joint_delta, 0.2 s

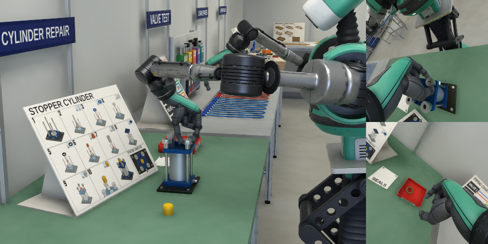R joints 47 74 -18 128 69 -89 42, 445 -292 231, 0 0 -100, 100 -1 0, 22, tips 15 22 124, 15 73 126, 7 44 74, -10 40 66, -21 39 59. L joints 105 36 -101 78 134 -95 -103, 463 127 149, 0 1 -100, 81 58 1, 13, tips 16 -28 124, 16 -66 126, 7 -45 63, -10 -42 56, -22 -42 51. Torso joints 267. Base. Camera 178 1563 525, 20 -96 -22, -98 -20 0

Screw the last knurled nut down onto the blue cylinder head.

R502500500500501498500500t500500500i500499500m500500500r500500499l500501499 L532611477621504689748503t500503500i500498500m500500500r500500500l500500500 T499 B500500500
